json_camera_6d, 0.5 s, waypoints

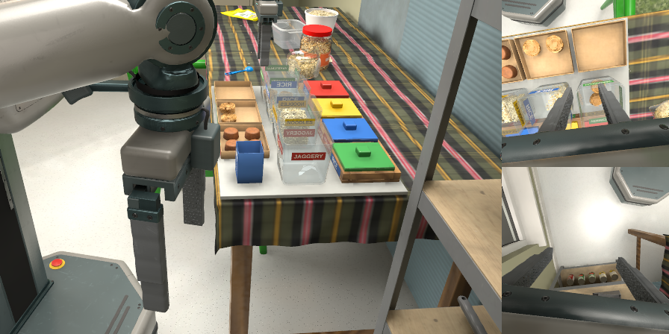R -82 95 530, -4 85 53, 17 -51 84, 128. L 35 -313 1369, -4 85 53, -10 -53 84, 51. Base. Camera 607, 4 -85 -52
{"right": {"position": [-0.082, 0.095, 0.530], "rotation": [-0.985, -0.125, 0.123, 0.170, -0.512, 0.842], "gripper": 0.128}, "left": {"position": [0.035, -0.313, 1.369], "rotation": [-0.994, 0.022, -0.106, -0.102, -0.529, 0.842], "gripper": 0.051}, "base": [0.000, 0.000, 0.000]}

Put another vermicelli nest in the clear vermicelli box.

{"right": {"position": [-0.082, 0.095, 0.530], "rotation": [-0.985, -0.125, 0.123, 0.170, -0.513, 0.842], "gripper": 0.128}, "left": {"position": [-0.038, -0.196, 1.344], "rotation": [-0.994, 0.017, -0.109, -0.102, -0.527, 0.844], "gripper": 0.051}, "base": [0.000, 0.000, 0.000]}
